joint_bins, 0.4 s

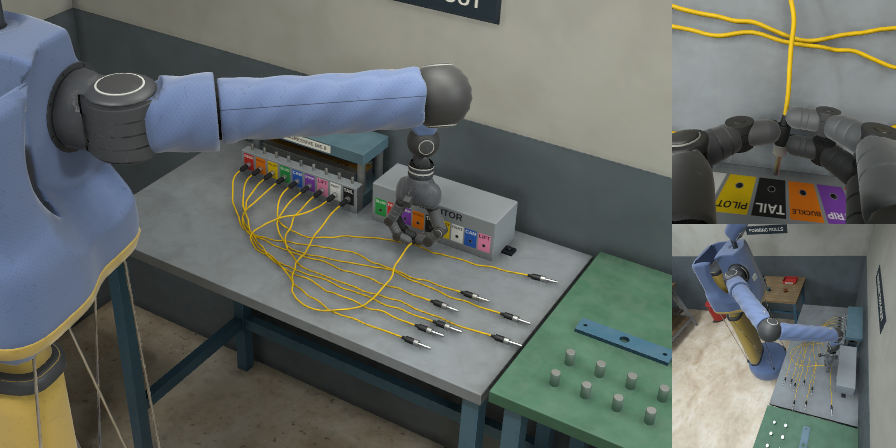R joints 91 57 -119 87 -67 5 34, 724 -550 35, -10 1 -99, 8 100 0, 4, tips 0 -15 157, 15 11 160, -15 12 160. Torso joints 843. Base. Camera -1208 -1220 1414, 76 35 -55, 41 -91 0

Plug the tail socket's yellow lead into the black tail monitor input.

128 130 128 130 133 123 127 0 128 128 128 128 128 128 128 128 128 128 128 128 128
